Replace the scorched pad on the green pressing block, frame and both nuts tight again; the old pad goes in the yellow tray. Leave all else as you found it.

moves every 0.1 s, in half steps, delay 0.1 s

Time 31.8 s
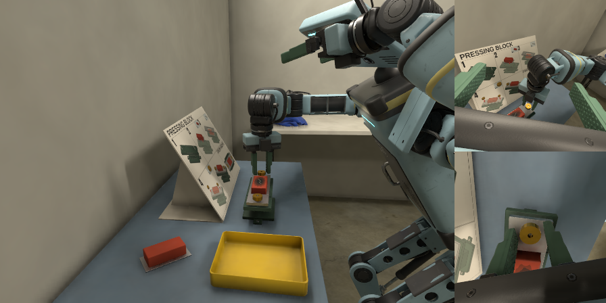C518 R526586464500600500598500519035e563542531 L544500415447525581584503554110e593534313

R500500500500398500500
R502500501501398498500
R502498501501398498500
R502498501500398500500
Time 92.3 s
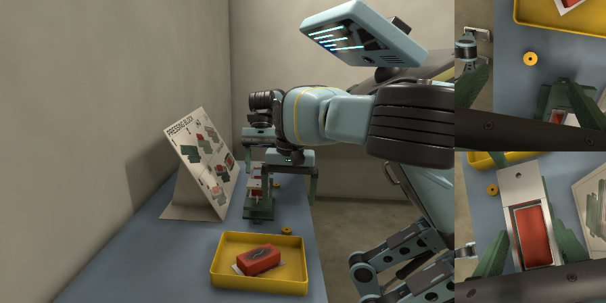C518 R522578441490586450402500519057e564550533 L538585409500600500403500526102e559520336

hold
hold
L500500500500498500500
hold
hold
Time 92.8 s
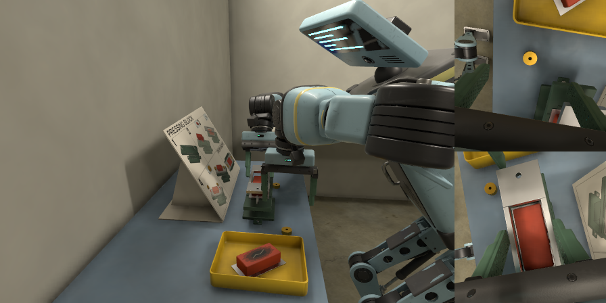C518 R522580441490586449402500519057e564552534 L538585409500600500403500526102e559520336

R499506502 L500500500500500500460
R499514502 L500504500500502500460
R502518501 L501520498500502500460e497516498
R502518501 L501538498500500500460
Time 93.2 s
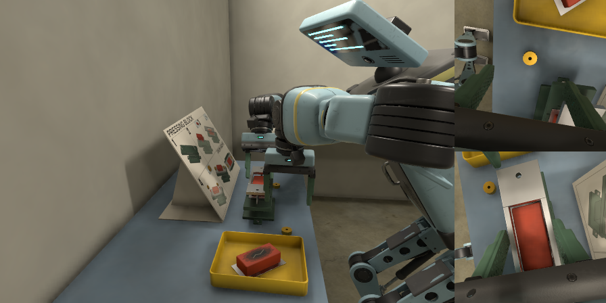C518 R522581441490586449402500519057e564553534 L537585409500600500403500526083e559520336

R500520500 L500554497500500500473
R500520500 L500562497
R500520500 L500562497
R500520500 L500558497
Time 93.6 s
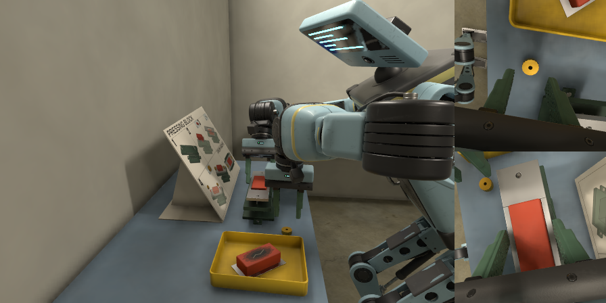C518 R522585441490586449402500519057e565556534 L538594409500600500404500526042e557525336

L500544500
R499502502 L500530500499500502500
L500514500
hold
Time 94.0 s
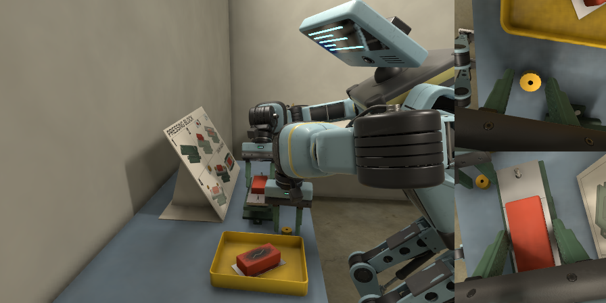C518 R522588441491586449402500519057e565557534 L538605409500600500404500526042e555528337

hold
R500502500500500500515 L500500500500500500477
hold
hold
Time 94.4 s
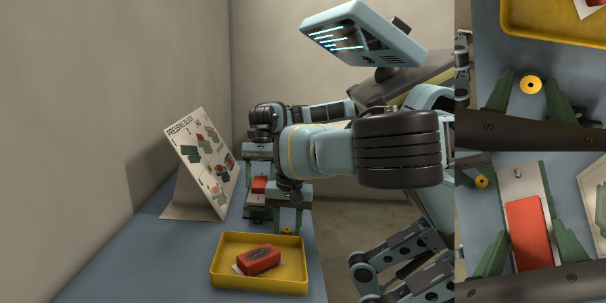C518 R522588441491586449402500519057e565557534 L538606409500600500404500526041e555528337

hold
R500498500
R500488500
R500474500
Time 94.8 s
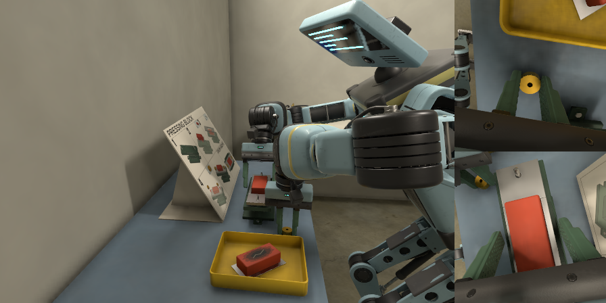C518 R522589441491586449402500519072e565557534 L538606409500600500404500526025e555528337

R501456498
R500444500502498501500 L500494500e501504498
R500454503505490507500 L500470500e507496491
R503472505509478512500 L500442500e512480491
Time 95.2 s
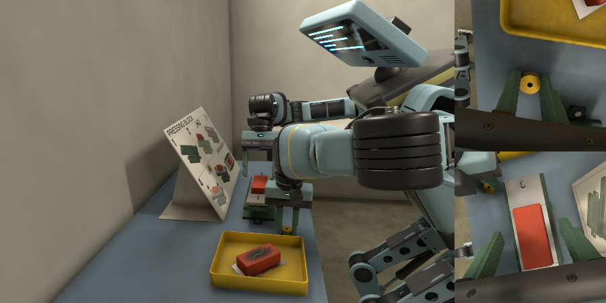C518 R522578442490586450402499517072e564552534 L538605409500600499404500526025e555529337

R509482515515462517500 L500416503e515468491
R513486528520448523500 L496402505e512464497
R521492542523440526500 L474412520e494462518
R526500551524436524500 L448434541
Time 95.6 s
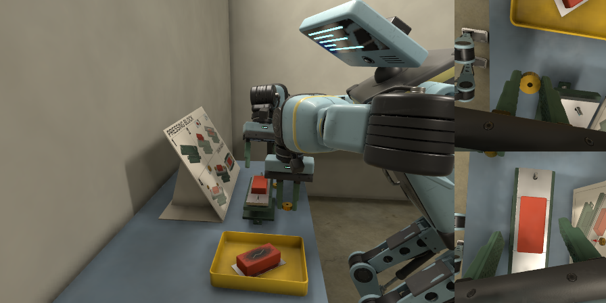C518 R524575445492590456401486490072e563546534 L537589409499600500404499526025e558523336

R525506555524434521500 L430464554
R525506555524434518500 L427490555
R527506554523432516500 L449514539
R527506554523430513500 L475526519502500501500e482514519
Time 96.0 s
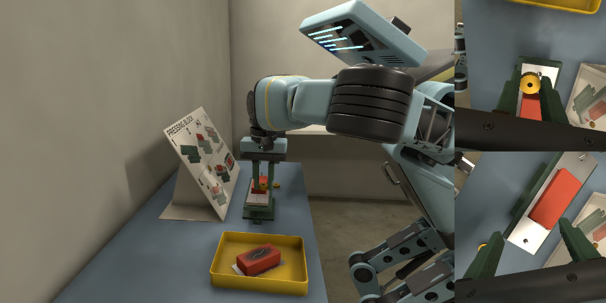C518 R530575457494595470422477441072e565543540 L523580419500600499404501526025e550516348

R528508552521430512500 L491520505
R528512552523430510500
R526516551522430507500
R524520547520432503500
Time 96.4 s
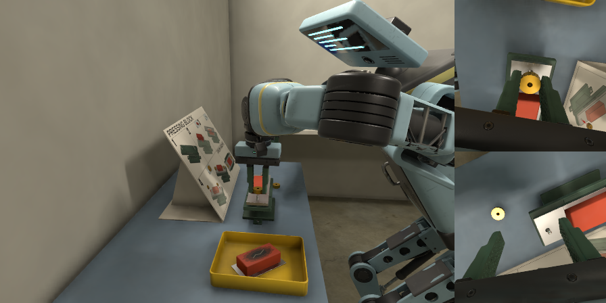C518 R537578470497599486473486405072e567541546 L520584422500600500404500526025e548518351

R521522542517440501500
R517520534513450500500
R512516524511464499500
R508510516508476499500
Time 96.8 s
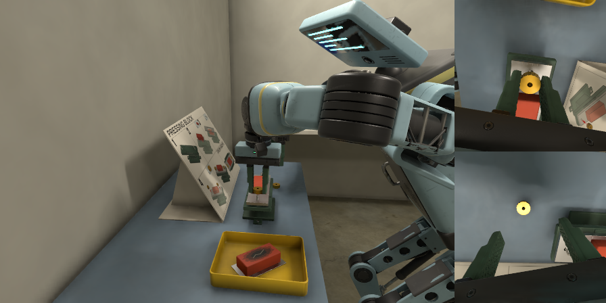C518 R541582478500600497516497401072e568541550 L520584422500600500404500526025e548518351

R504504508503488500500
R500502503500496500500
hold
hold
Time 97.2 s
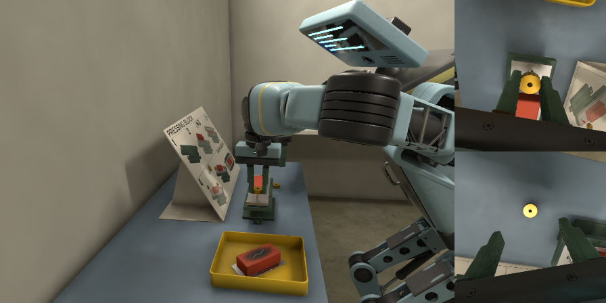C518 R542583480500600500524500403072e569542551 L520584422500600500404500526025e548518351

hold
L498504499
L497510498
L498510499
L501504498
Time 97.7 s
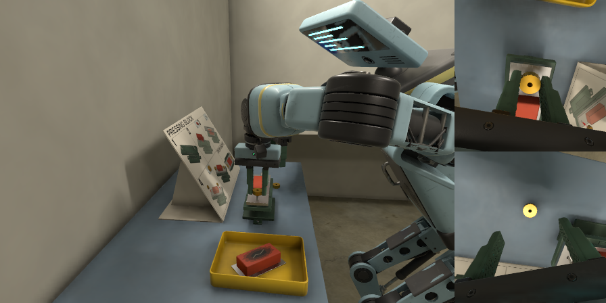C518 R542583480500600500524500403072e569542550 L520585422500600500404500526025e547518351

hold
L502500501
L500504503
L499506502
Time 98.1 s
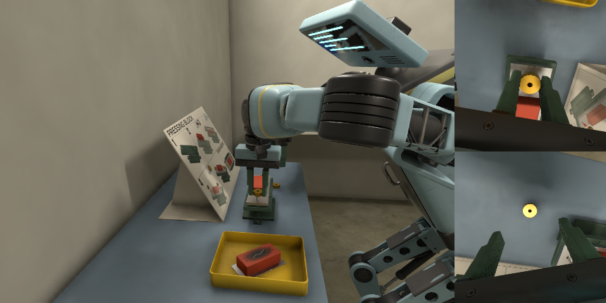C518 R542583480500600500524500403072e569542550 L520585422500600500404500526025e547518351

L498508499
L500510500
L500508500
L500504500
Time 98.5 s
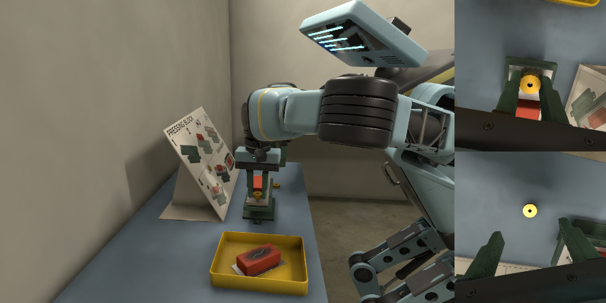C518 R542583480500600500524500403072e569542550 L520587422500600500404500526025e547519351

hold
hold
L500500500500544500500
L502500501500588500500e497510500
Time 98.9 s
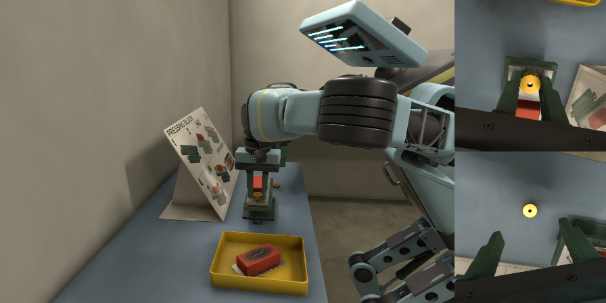C518 R542583480500600500524500403072e569542550 L520588422500600500405500531025e547519351

L502500501500602500500
L502500501500604500500e498508499
R502500501 L502500501497604500500
L503500500497602500500e497510500
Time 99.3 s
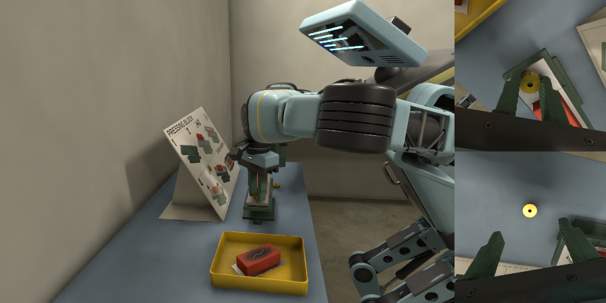C518 R541583480500600500524500403072e569542550 L520588422500600500446500584025e547521351

L504500501498604499500
L503500500498604499500e498510499
L503500500498604499500
L503500500498604499500e498508499
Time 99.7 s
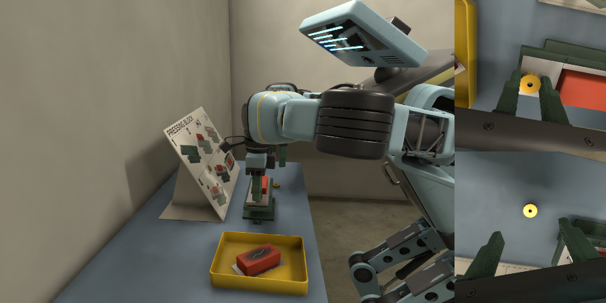C518 R542583480500600500524500403072e569542551 L520588422499600500521500598025e546522350

L503500500498604499500
L504500498498604499500e498510499
L504500498498602499500
L502500497498602499500
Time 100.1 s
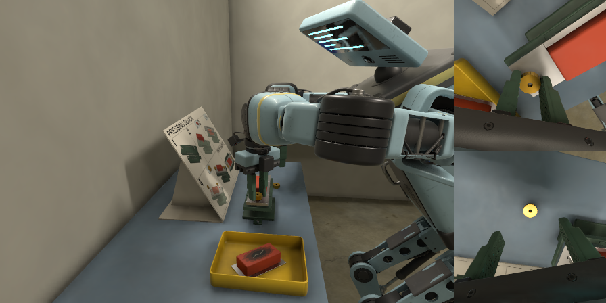C518 R542583480500600500524500403072e569541551 L520588422499600500590500545025e546524350

L501500498497604500500e498510499
L501500498497604500500
L501500498498604499500
L501502498498604499500e500506497
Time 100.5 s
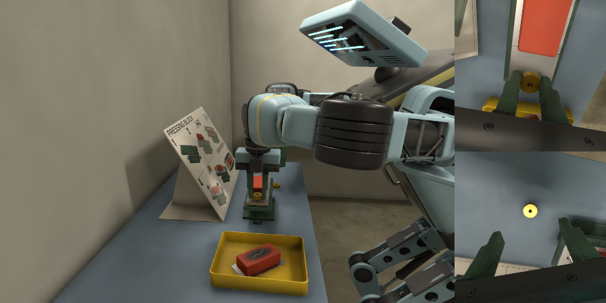C518 R542583480500600500524500403072e569542551 L520588422500600500595500467025e546526350

L501502498497604500500
L501502498497604500500e498510499
L501502498498602499500
L501502498498602499500
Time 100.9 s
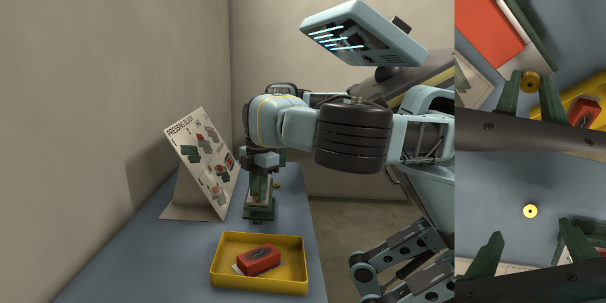C518 R542583480500600500524500403072e569541551 L520588422499600500543500410025e546527350

L500502500498604499500e500506497
L500502500498604499500
L500502500498604499500e500508497
L500502500498604499500
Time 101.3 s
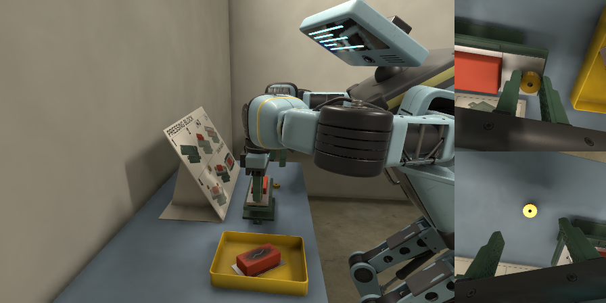C518 R542583480500600500524500403072e569541551 L520588422500600500475500403025e546528349

L500502500498604499500e498504503
L500502500499596502500
L500502500499558502500
L500502500500520500500
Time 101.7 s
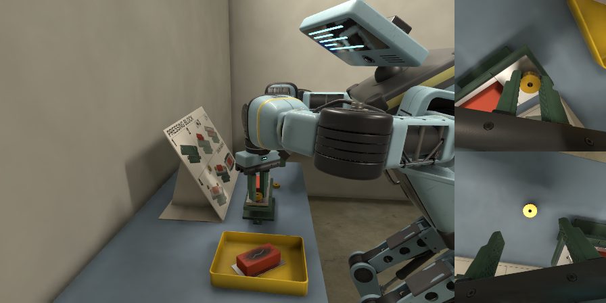C518 R542583480500600500524500403072e569541551 L520588422500600500412500452025e546529349

hold
hold
L502502501500454500510e498506503
L502502501500406500500
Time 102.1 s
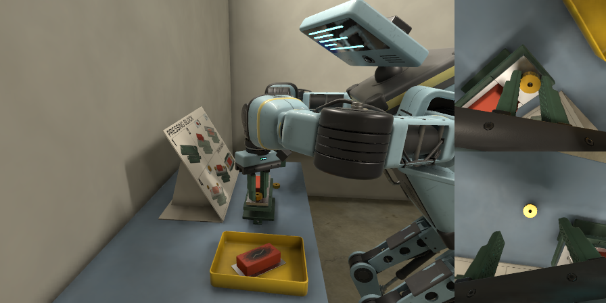C518 R542583480500600500524500403072e569541551 L520588422500600500410500456025e546528349

L500502500500390500500e500498500
L499498502502390501500
L500500500502392501500e501498498
L500500500500392500500
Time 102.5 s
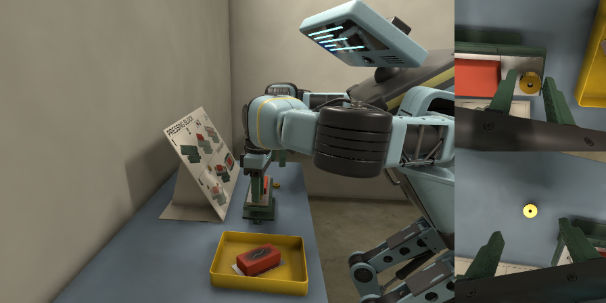C518 R542583480500600500524500403072e569542551 L520588422499600500476500403035e546528350

L500500500501390498500
L499498502502390501500e501496498
L500500500502392501500
L500502500502392501500e501496498
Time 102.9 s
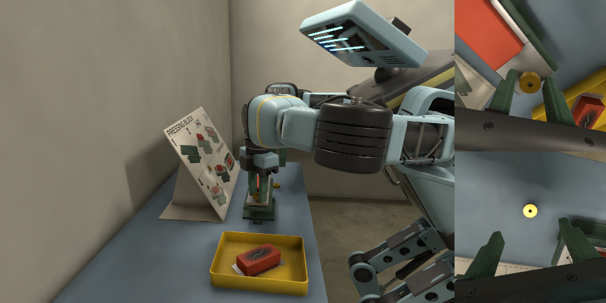C518 R542583480500600500524500403072e569542551 L520588422500600500556500417035e546527350

L500500500502390501500
L500500500501390498500e501496498
L500500500501392498500
L500500500500392500500e501496498
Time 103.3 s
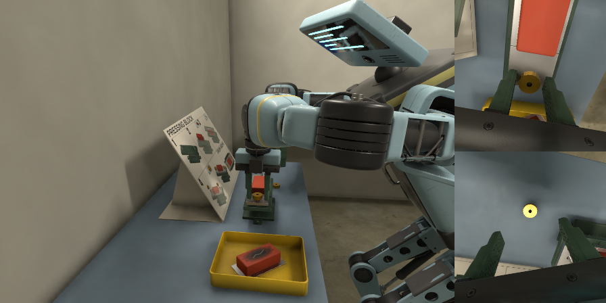C518 R542583480500600500524500403072e569541551 L520588422500600500599500486035e546526350

L500500500502392501500
L500500500502392501500e502492501
L500500500500390500500
L500500500500390500500e499494504
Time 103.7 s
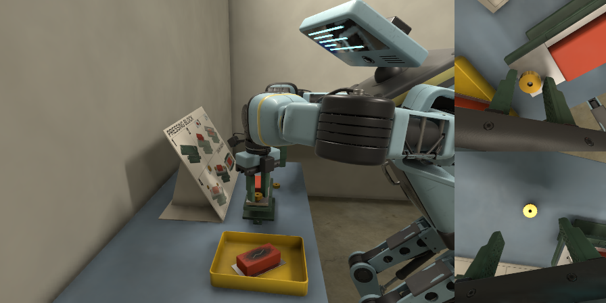C518 R542583480500600500524500403072e569542551 L520588422500600500577500564035e546524350

L500500500500392500500
L500500500500392500500e501496498
L500500500502392501500
L500500500502390501500e502492501
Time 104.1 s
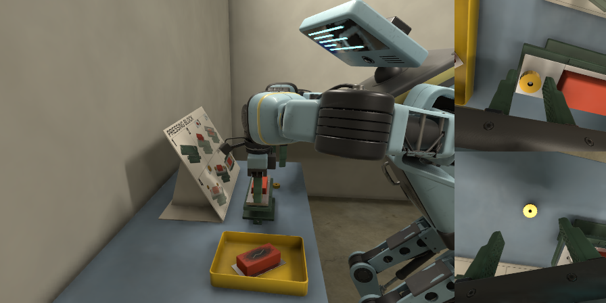C518 R542583480500600500524500403072e569542551 L520588422500600500515500599035e546523350

L500500500500390500500
L500500500500392500500e499494504
L500500500502392501500
L500500500502392501500e500496503
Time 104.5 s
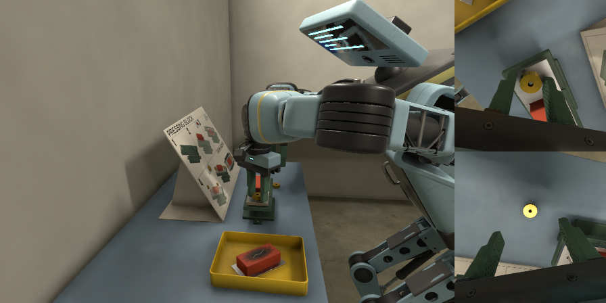C518 R542583480500600500524500403072e569541551 L520588422500600500429500570035e546521351

L500500500501392498500
L500500500501398498500
L500500500500438500500e501496498
L500500500500478500500
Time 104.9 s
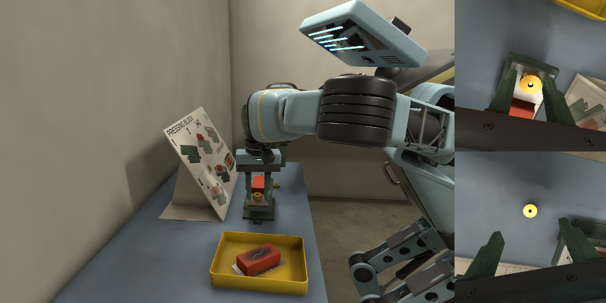C518 R542583480500600500524500403072e569542551 L520588422500600500400500501035e547519351

hold
hold
L500500500500548500485
L500500500499594502500e498510499
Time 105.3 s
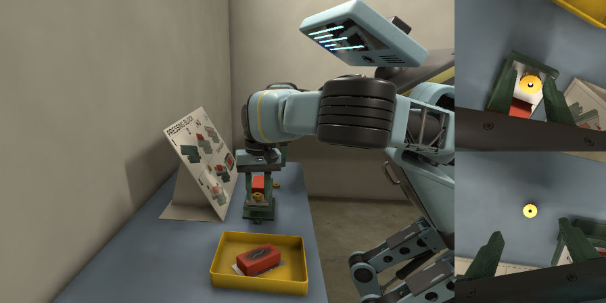C518 R542583480500600500524500403072e569541551 L520588422500600500400500502033e547519351

L500500500499608502500
L502500501498608499500
L503500500498608499500e497510500
L503500500500610500494
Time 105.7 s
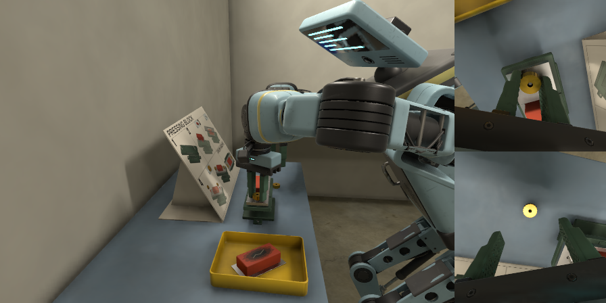C518 R542583480500600500524500403072e569542551 L520588422500600500433500574025e547520351

L503500500500610500500e498512499
L503500500498610499500
L503502500498608499500
L503502500498608499500e498508499
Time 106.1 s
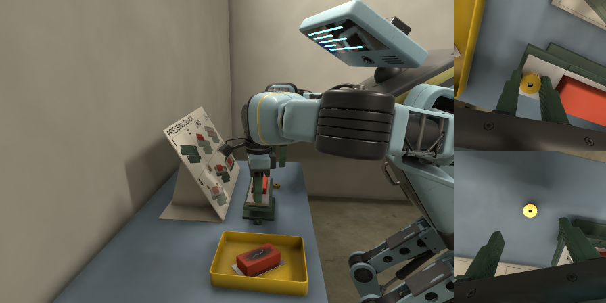C518 R542583480500600500524500403072e569542551 L520588422500600500511500599025e546523350

L503502500498610499500
L503502500498610499500e498508499
L501502498498608499500
L501502498498608499500e498510499
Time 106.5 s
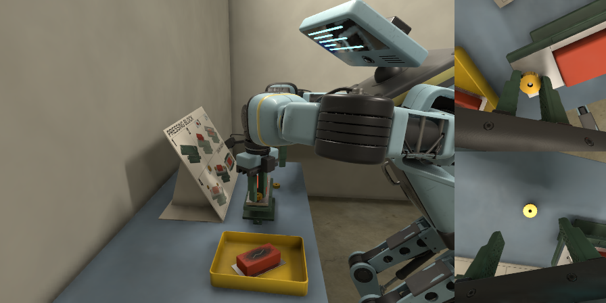C518 R542583480500600500524500403072e569541551 L520588422500600500581500559025e546524350

L501502498499610502500
L503502500500610500500e500510497
L503502500498608499500
L501502498498608499500e498510499
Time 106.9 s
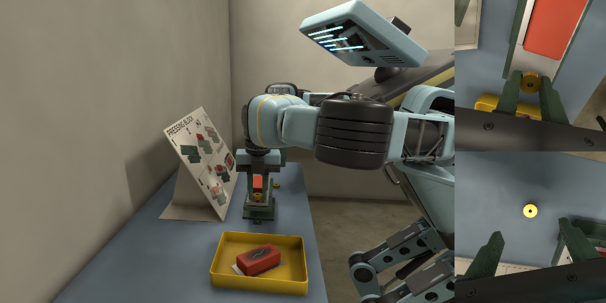C518 R542583480500600500524500403072e569542551 L520588422500600500598500479025e546526350

L501502498498610499500
L501502498498610499500
L501502498498608499500e498510499
L501502498497608500500
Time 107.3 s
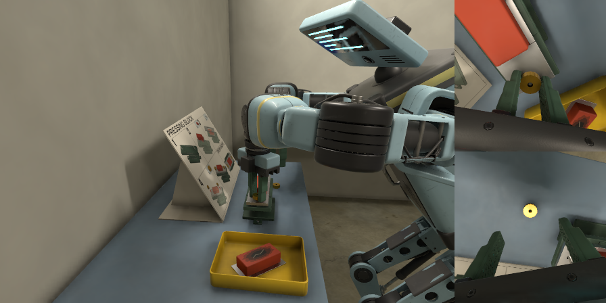C518 R542583480500600500524500403072e569542551 L520588422500600500550500414025e546526350

L501502498497608500500
L501502498498610499500e499504502
L503502500498610499500
L503502500498608499500e498510499
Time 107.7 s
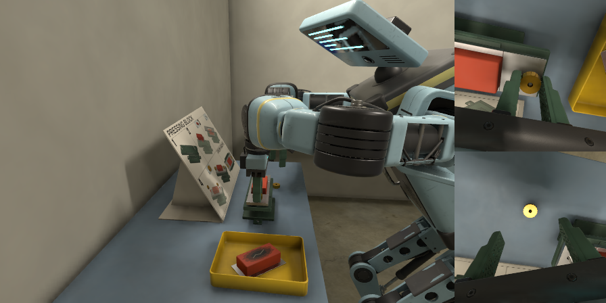C518 R542583480500600500524500403072e569542551 L520588422500600500470500405025e546528349

L503502500498610499500
L501502498497602500500e498506503
L501502498497562500500
L503502500500522500500
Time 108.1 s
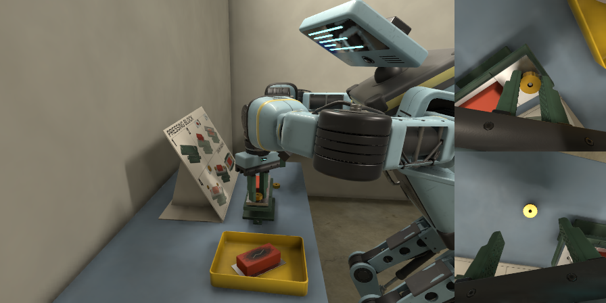C518 R542583480500600500524500403072e569542551 L520588422500600500412500452025e545529349

hold
hold
L500500500500500500500
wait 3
L501500498500454500510
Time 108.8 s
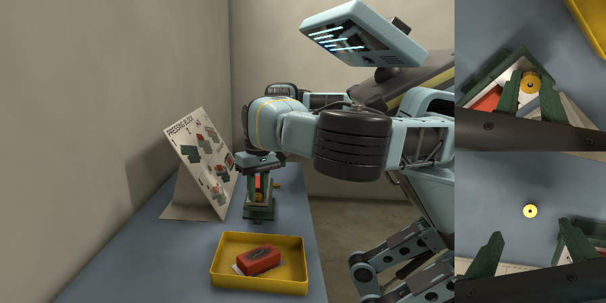C518 R542583480500600500524500403072e569542551 L520588422500600500410500457025e546529349

L503502500500410500500e501496498
L503502500500394500500
L500500500500392500500e499500502
L499498502500392500500
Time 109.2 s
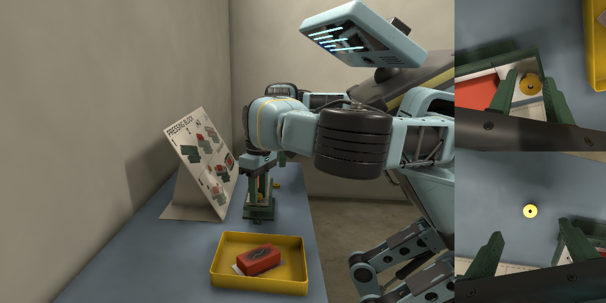C518 R542583480500600500524500403072e569542551 L520589422500600500445500416035e546528349

L500500500502390501500
L500500500502390501500e501498498
L500500500503392500500
L500502500501392498500
